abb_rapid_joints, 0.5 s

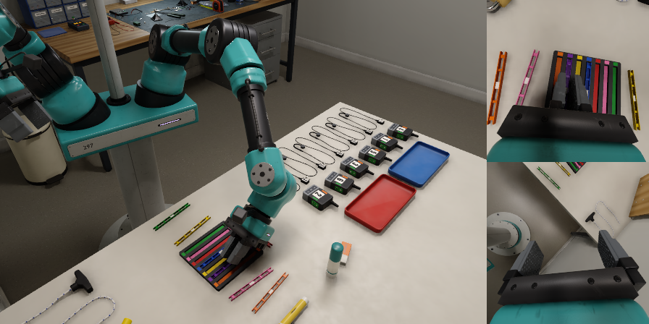R joints -4 2 129 2 23 105, 471 -274 291, 44 35 -83, 88 -37 31, 94. L joints -6 69 58 41 45 81, 800 11 30, 19 -75 -64, -97 -24 0, 11. Camera 1256 -228 698, -68 40 -61, 52 86 -1
T_ROB_R: MoveAbsJ [-3.7,2.4,128.9,2.4,22.5,105.3], vmax, fine, tool0;
T_ROB_R: g_MoveTo 94.0;
T_ROB_L: MoveAbsJ [-6.2,68.6,58.4,40.5,45.3,80.9], vmax, fine, tool0;
T_ROB_L: g_MoveTo 11.1;

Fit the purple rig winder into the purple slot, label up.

T_ROB_L: MoveAbsJ [-6.5,66.8,59.7,40.2,45.5,81.6], vmax, fine, tool0;
T_ROB_L: g_MoveTo 14.8;
